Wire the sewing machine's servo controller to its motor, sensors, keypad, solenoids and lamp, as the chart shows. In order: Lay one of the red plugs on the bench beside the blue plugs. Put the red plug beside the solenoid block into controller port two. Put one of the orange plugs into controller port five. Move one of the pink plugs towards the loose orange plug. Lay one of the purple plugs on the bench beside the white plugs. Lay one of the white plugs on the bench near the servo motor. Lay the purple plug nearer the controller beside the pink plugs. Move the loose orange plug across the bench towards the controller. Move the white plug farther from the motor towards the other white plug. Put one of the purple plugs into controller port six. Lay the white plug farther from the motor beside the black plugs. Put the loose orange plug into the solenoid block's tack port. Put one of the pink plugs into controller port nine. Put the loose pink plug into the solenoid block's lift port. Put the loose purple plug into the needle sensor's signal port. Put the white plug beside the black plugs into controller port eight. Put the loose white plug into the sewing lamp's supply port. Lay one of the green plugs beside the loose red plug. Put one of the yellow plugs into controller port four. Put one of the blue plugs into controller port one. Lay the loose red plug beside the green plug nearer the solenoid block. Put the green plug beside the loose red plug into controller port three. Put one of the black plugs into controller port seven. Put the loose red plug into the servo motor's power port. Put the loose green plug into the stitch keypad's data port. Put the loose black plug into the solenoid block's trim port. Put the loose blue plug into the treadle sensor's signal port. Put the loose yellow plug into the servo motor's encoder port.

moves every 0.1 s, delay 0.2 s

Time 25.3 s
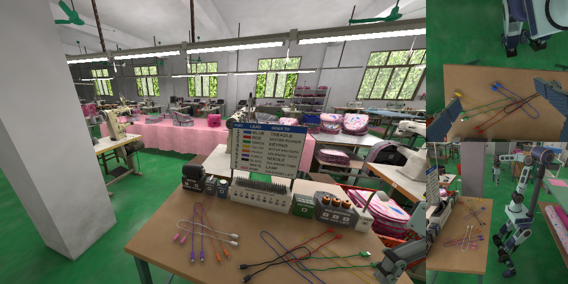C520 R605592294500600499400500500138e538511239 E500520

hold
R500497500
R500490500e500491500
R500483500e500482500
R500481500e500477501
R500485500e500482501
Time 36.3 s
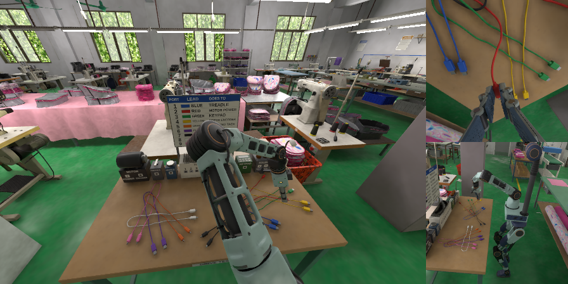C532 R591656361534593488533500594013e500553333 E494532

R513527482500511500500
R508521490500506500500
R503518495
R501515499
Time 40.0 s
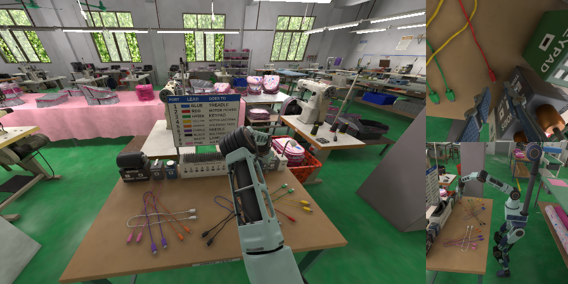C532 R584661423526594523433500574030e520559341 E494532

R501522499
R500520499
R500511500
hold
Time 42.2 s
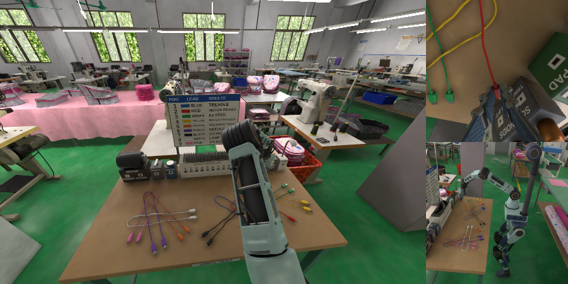C532 R579658417521594528421499561013e520549336 E494532

R437492485499487500500
R436498487499489500500
R436499488499490500500
R435499489500490500500e472492481
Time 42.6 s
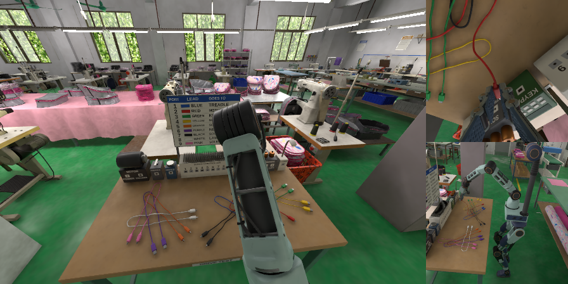C532 R556648409514594532408500540013e513533322 E494532

R435500489500490500500e473494481
R437500489500490500500e476495481
R436500488500489501500e478497481
R435499489500489501500e478498482
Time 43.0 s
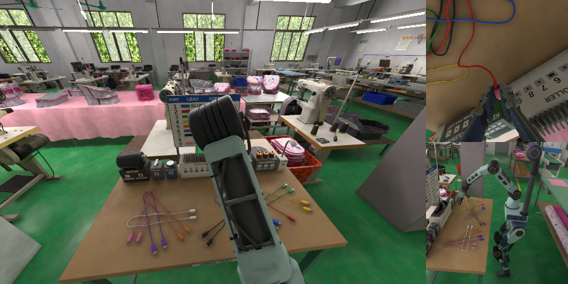C532 R525648403509594534403500524013e499529311 E494532

R435499489500489500500e478500483
R436500489500490500500
R437501490500490500500
R439504497500490501500
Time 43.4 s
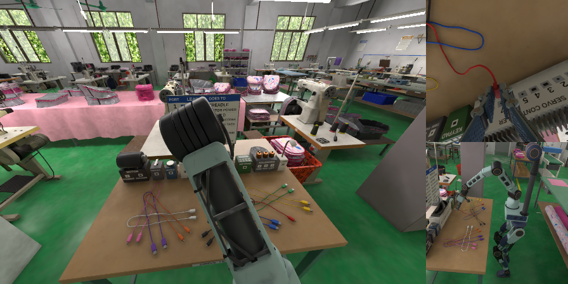C532 R497648398503593535400500508013e489529303 E494532

R442509505500490501500
R451513513500492501500
R461516517500493501500
R478518517
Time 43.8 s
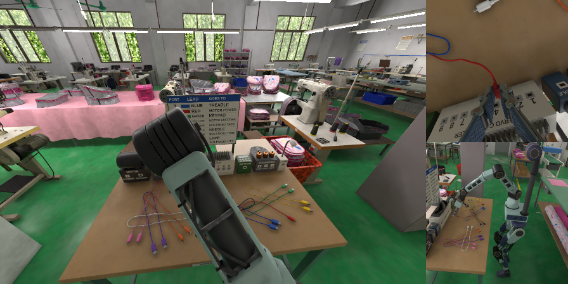C532 R471651398498594535400500494013e480536303 E494532

R491517515
R498511509
hold
hold
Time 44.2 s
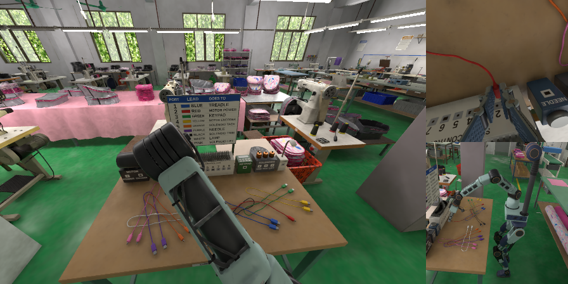C532 R462657404496594535401500489013e478542308 E494532

hold
R506502511
R512504520
R510506520
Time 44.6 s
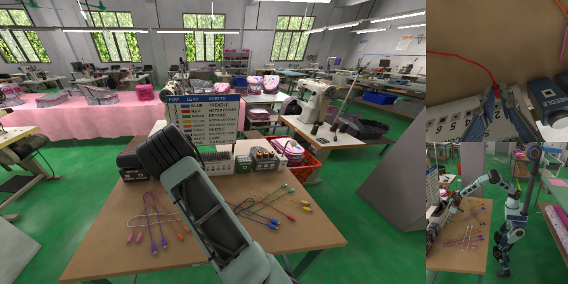C532 R463658405496593535401499489013e478544311 E494532

R503505514
R499504510
R499503508
R499502506
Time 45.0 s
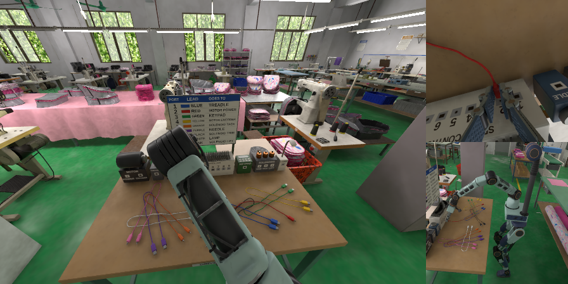C532 R466660413496594535401500489013e480548316 E494532

R499501505
hold
hold
hold
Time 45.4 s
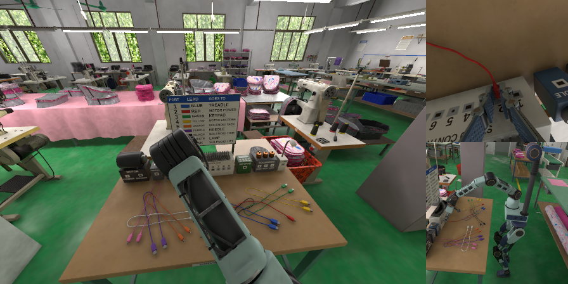C532 R465661415496594535401500489013e480549317 E494532

R499500506
R499500510
R499500512
R498500513e497508503
R499500511e497506502
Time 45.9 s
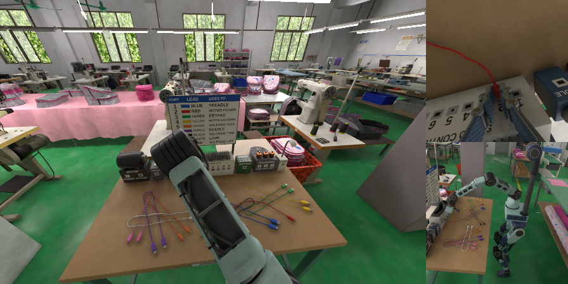C532 R465661416496594534401500489013e480551319 E494532

Re499504502
R499500509
hold
R499500508
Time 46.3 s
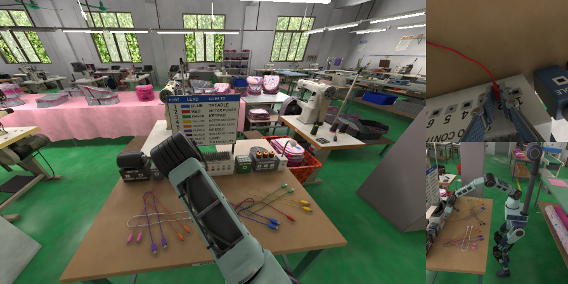C532 R465661417496594534401500489013e479552319 E494532

R500500503
R500500498
hold
R501500498
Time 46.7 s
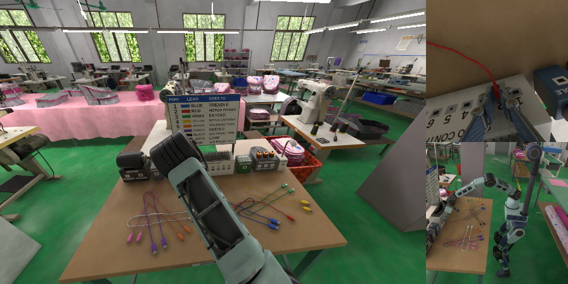C532 R465661417496594535401500489013e479551318 E494532

hold
hold
R500499498500500499510
R500499498500500499508
hold
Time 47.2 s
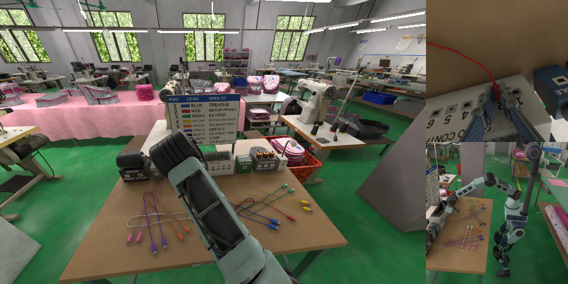C532 R465661416496593536401500489013e479550317 E494532

R501500500
R501494497
R501483490
R502472481500503500509
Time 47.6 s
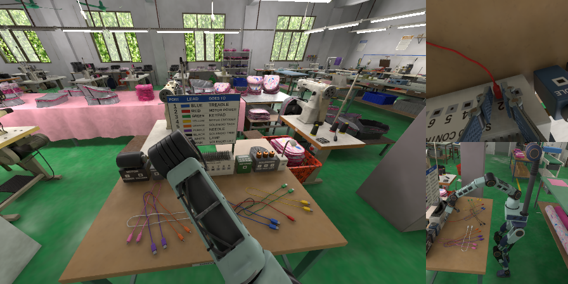C532 R466660415496593536401500489021e479549316 E494532

R502468474500508500500
R501474467499518500500
R501489462499529500500
R500500458499537500500
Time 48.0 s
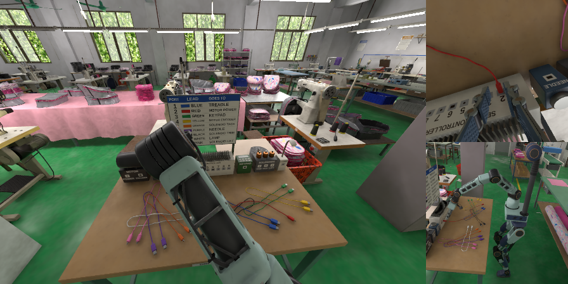C532 R466648405500593536400499502030e476540304 E494532

R500503459499540499500
R500503459499540499500
R501504458499541499500e469524469
R501504458499540500500e474524474
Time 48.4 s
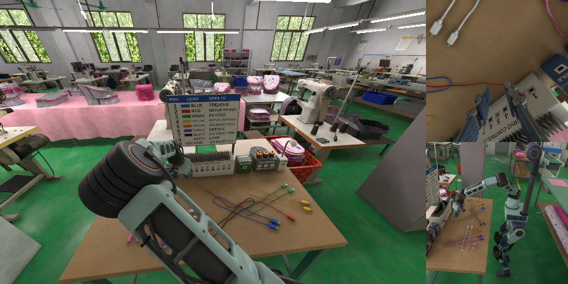C532 R467648387519594529417499556030e463544288 E494532

R500504459499540500500e480522479
R500505458499540499500e485519484
R500506459499540499500e488516487
R500507458499540500500e490515489
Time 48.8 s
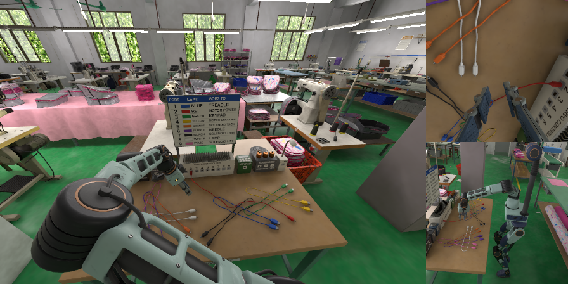C532 R467649371530594516456499590030e455551280 E494532

R500509458499540500500
R500511459499540500500
R500513459499539500500
R500511465499533500500
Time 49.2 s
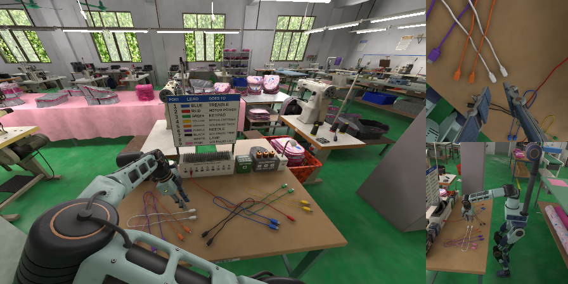C532 R467652353534594496514499599030e451557274 E494532

R500509474499525500500
R499505485500515501500
hold
R500500499499501500500
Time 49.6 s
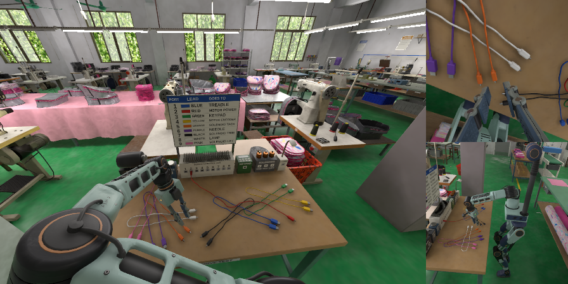C532 R467657339528594481556500583030e450559271 E494532

hold
hold
R502515499500501500497e496510502
R504530499500502500497e493518505
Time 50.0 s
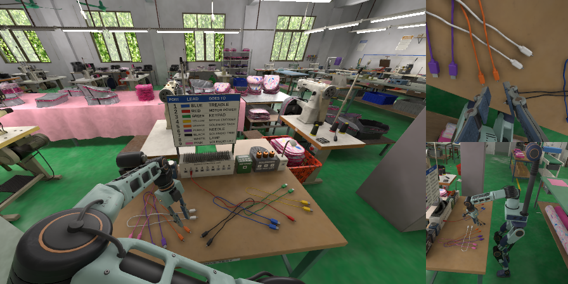C532 R467657339528594480557500582030e450559271 E494532

R504533500500502500500e494518507
R503528500e496514506
R502523500e496514504
R500518500e497511503
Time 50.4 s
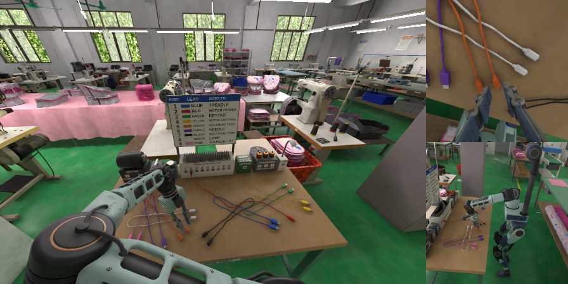C532 R468670339528594479559500581027e447567274 E494532

R500511500
hold
hold
R500501500
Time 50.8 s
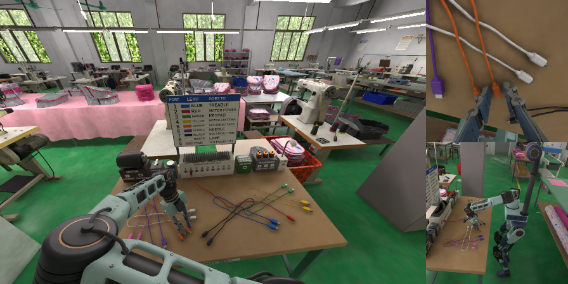C532 R468674339528594479559500581027e446569275 E494532

R500500500500500500490
R500500500500500500490
R500500500500500500490
R500500500500500500480
hold
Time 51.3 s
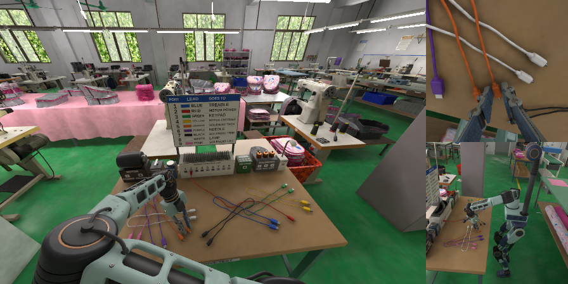C532 R469674339528594479559500581017e447569275 E494532

hold
hold
hold
hold
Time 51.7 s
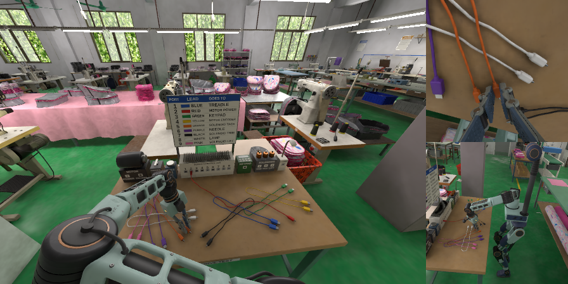C532 R469674339528594479559500581013e447569275 E494532

hold
R500485501500499500500
R500468502500496500500
R501452504500486500500
R502443507500476499500e511467479
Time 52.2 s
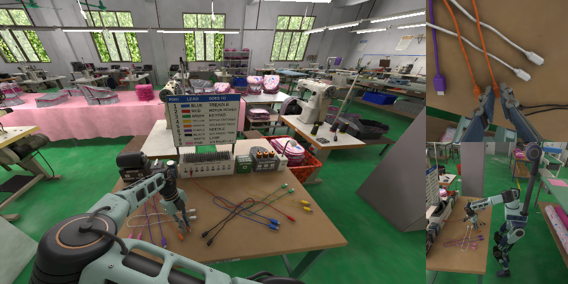C532 R469670339528594480558500581013e447568274 E494532

R503437510500470499500e514465478
R505437513500467499500e518464480
R509444521500462499500
R512456527500459498500
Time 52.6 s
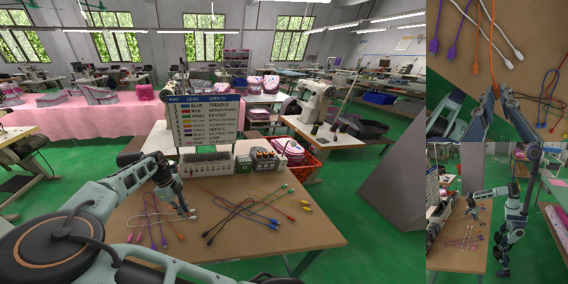C532 R470641344533594494519500598013e454549264 E494532

R515471534500458498500
R516485538500458499500
R518497542501458499500
R520505544501458499500
